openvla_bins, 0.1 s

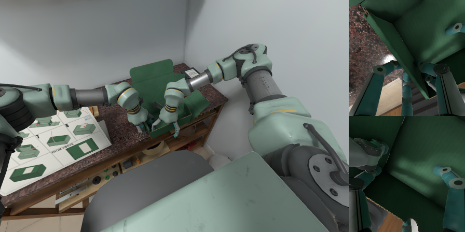R -51 67 642, -23 68 69, 86 -19 47, 122, tips 0 -68 147, 60 35 146, -59 34 146. L -157 57 624, 11 57 81, 88 -43 19, 21, tips 0 25 147, 14 -8 147, -13 -8 147. Base. Head -24 51. Camera 1391, 0 -62 -78

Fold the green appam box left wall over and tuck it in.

128 128 128 128 128 128 221 128 128 128 128 128 128 128 128 128 128 128 128 129 128 128 24 128 128 128 127 129 128 129 129 128 128 128 128 128 128
